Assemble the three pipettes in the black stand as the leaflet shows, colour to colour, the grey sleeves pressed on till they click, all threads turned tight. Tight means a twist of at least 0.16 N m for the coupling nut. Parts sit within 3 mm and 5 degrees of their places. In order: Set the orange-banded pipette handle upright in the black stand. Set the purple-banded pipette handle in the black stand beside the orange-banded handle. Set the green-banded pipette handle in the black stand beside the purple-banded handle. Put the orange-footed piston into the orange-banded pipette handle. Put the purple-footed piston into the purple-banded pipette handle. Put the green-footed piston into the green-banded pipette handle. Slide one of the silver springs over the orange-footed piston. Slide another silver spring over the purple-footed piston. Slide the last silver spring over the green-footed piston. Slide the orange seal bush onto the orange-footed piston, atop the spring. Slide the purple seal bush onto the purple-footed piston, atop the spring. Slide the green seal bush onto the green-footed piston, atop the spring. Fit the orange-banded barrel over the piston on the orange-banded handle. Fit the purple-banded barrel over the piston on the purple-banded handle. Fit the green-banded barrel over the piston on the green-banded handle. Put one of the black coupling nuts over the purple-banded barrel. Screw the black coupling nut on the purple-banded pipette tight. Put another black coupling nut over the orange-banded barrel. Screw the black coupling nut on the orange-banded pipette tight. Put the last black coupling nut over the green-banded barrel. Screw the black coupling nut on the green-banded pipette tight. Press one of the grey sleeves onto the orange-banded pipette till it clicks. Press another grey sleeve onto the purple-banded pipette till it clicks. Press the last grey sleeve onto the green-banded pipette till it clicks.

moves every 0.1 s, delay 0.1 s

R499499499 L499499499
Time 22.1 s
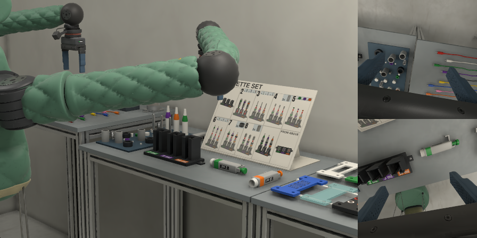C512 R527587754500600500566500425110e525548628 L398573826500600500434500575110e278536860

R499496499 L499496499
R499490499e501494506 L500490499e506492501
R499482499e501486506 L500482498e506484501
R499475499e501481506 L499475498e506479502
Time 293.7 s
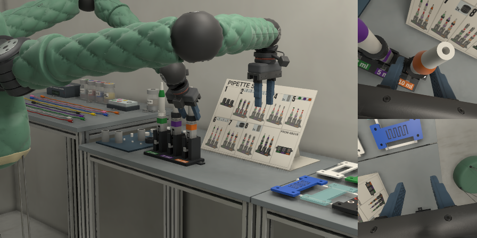C512 R567582694500600500430500429046e510521580 L513607769530582549586500448046e412499813

L498476501
L499462501e495485497
L499451500e492479497
L498446499e491479497
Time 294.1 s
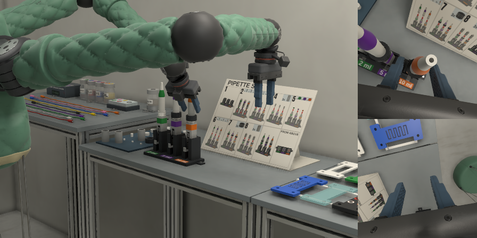C512 R567582694500600500430500429046e510521580 L513596769530582549586500448046e408491813

L497443501e489480498
L496443505500499500500e487480499
L489452515500497500500e484484505
L480467529500494500500e480489513
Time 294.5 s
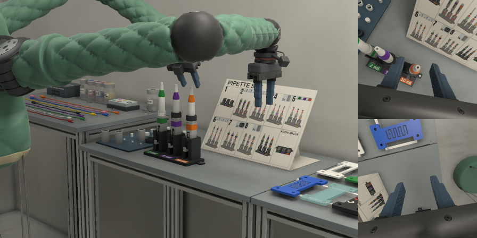C512 R567582694500600500430500429046e510521580 L512573770529582550586500449046e399480815

L473483541500492500503e477496520
L470500545500491500500e479503523
L469511546500491500500e482508523
L469515545500491500500e482510523
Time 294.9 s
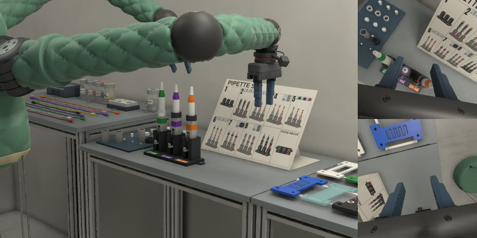C512 R567582694500600500430500429046e510521580 L503568784524582552590500457049e390477822

L469515545500491500500e482512523
L469515544500491500500e482512522
L469515545500491500500e482512521
L469517545500491500500e482514521
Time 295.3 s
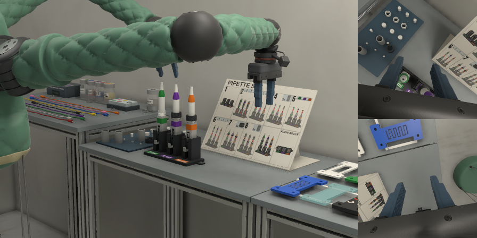C512 R567582694500600500430500429046e510521580 L490575803518582555595500469049e379480832

L471520543500492500500e484517520
L472527541500492500500e488520519
L476534535501493500500e495523516
L480541528501495500500e502527514
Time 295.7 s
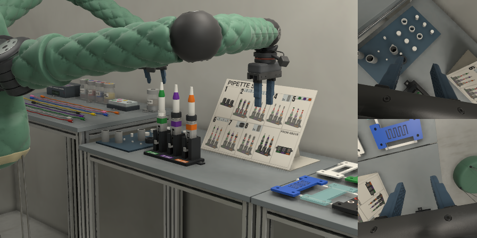C512 R567582694500600500430500429046e510521580 L478584821511582556598500481049e368484841

L486547520500496500500e507533513
L491550512e510549517
L494553506500499500500e514553515
L496554503e519545507
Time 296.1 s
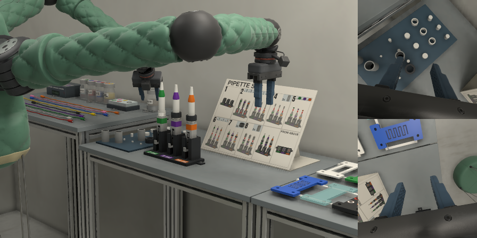C512 R567583694500600500430500429046e510521580 L472607830507582557599500487049e368502850

L498553500e522541502
L499549499e515553507
L499540499e509549508
L498527501
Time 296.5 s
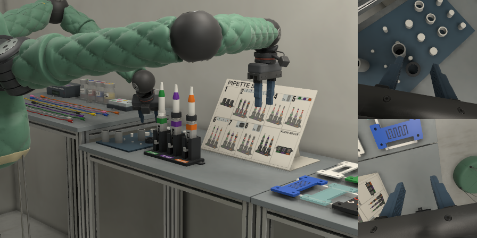C512 R567582694500600500430500429046e510521580 L472627831507582557599500487049e372516852

L498514500
hold
hold
L499498500
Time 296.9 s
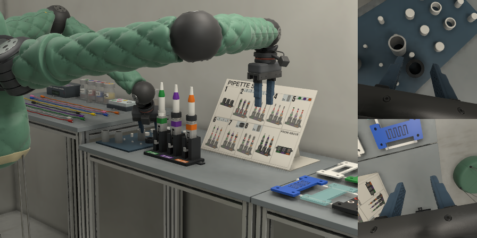C512 R567582694500600500430500429046e509521580 L471635831507582557599500487049e373523853

hold
hold
L499503501
L499508500
